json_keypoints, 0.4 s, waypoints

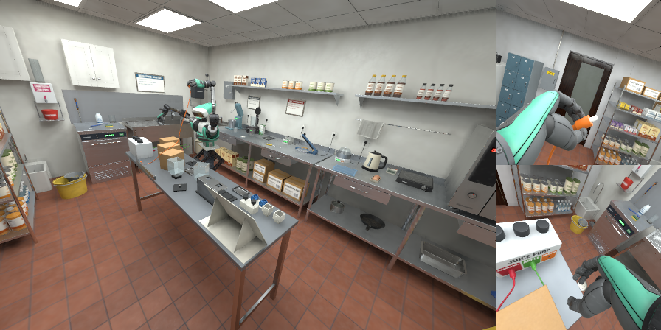R 469 -302 1193, -2 23 -97, 69 -70 -18, 31, tips 15 24 124, 24 70 125, 6 70 125, -10 41 66, -21 39 60. L 303 286 1671, 72 -57 -40, -69 -61 -39, 16, tips 14 -31 124, 23 -61 125, 6 -62 125, -10 -43 56, -22 -42 51. Base. Camera 904 2124 1679, -55 -74 -38, -82 57 9
{"right": {"points": [470.9, -329.2, 1310.2, 450.7, -284.1, 1197.9, 486.4, -319.9, 1188.8], "thumb": [15.2, 23.5, 124.4], "index": [23.7, 69.9, 125.2], "middle": [6.5, 69.8, 125.1], "ring": [-9.8, 40.5, 66.1], "little": [-21.4, 39.1, 60.0]}, "left": {"points": [216.4, 353.7, 1719.3, 290.2, 274.7, 1664.2, 315.2, 296.4, 1678.2], "thumb": [14.4, -30.5, 124.0], "index": [23.0, -60.8, 125.1], "middle": [6.2, -62.1, 125.0], "ring": [-10.4, -43.2, 55.9], "little": [-22.0, -41.7, 50.7]}, "base": [0.0, 0.0, 0.000]}

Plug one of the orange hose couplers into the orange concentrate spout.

{"right": {"points": [469.5, -328.3, 1311.0, 449.4, -283.3, 1198.5, 485.1, -319.3, 1189.6], "thumb": [15.3, 23.5, 124.5], "index": [23.6, 70.1, 125.2], "middle": [6.5, 70.0, 125.2], "ring": [-9.8, 40.7, 66.1], "little": [-21.2, 39.1, 60.1]}, "left": {"points": [214.5, 354.6, 1719.5, 293.5, 280.1, 1667.4, 308.1, 292.8, 1675.6], "thumb": [17.1, -57.6, 113.9], "index": [21.1, -47.0, 120.2], "middle": [5.5, -49.3, 119.2], "ring": [-10.7, -42.7, 55.5], "little": [-21.3, -40.8, 51.2]}, "base": [-16.6, 85.3, 0.200]}
